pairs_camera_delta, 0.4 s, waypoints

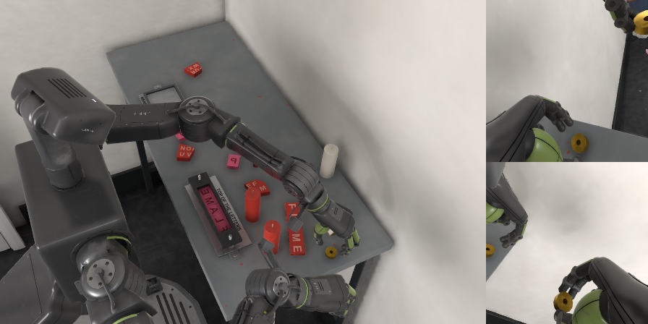R 189 300 1063, 25 62 75, 94 -35 -3, 21, tips 15 29 124, 24 66 125, 6 65 124, -10 43 56, -22 42 51. L 219 203 1230, 0 64 76, -94 -27 22, 43, tips 15 -18 124, 24 -76 125, 6 -76 125, -10 -40 66, -22 -39 60. Base. Camera 1116, 0 -65 -76

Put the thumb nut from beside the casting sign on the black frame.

R: position x=+0 y=+0 z=+0 grip=-14 thumb thumb_x=+2 thumb_y=+28 thumb_z=-11 index index_x=-2 index_y=-15 index_z=-5 middle middle_x=+0 middle_y=-14 middle_z=-6 ring ring_x=+0 ring_y=+0 ring_z=+0 little little_x=+1 little_y=-1 little_z=+1 | L: position x=-1 y=+18 z=+21 grip=+1 thumb thumb_x=+0 thumb_y=+0 thumb_z=+0 index index_x=+0 index_y=+0 index_z=+0 middle middle_x=+0 middle_y=+0 middle_z=+0 ring ring_x=+0 ring_y=+0 ring_z=+0 little little_x=+0 little_y=+0 little_z=+0 | base forward=+0 left=+0 turn_left=+0.0
